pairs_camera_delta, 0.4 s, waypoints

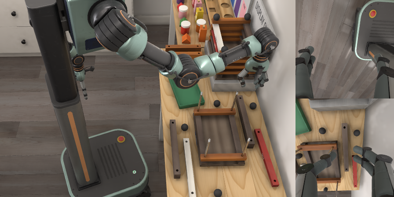R 420 -60 1428, -1 64 77, 100 -1 3, 36, tips 0 -27 145, 12 26 146, -12 26 147. L -362 -63 1929, -1 64 77, 36 72 -59, 126, tips 0 75 145, 12 -74 147, -12 -74 147. Base. Camera 2044, 1 -64 -77

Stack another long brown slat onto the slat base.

R: position x=+2 y=+55 z=-18 rotation rx=+0.1 ry=+0.3 rz=-0.2 grip=-1 thumb thumb_x=+0 thumb_y=+0 thumb_z=+0 index index_x=+0 index_y=+0 index_z=+0 middle middle_x=+0 middle_y=+0 middle_z=+0 | L: position x=+0 y=+0 z=+0 | base forward=+0 left=+0 turn_left=+0.0
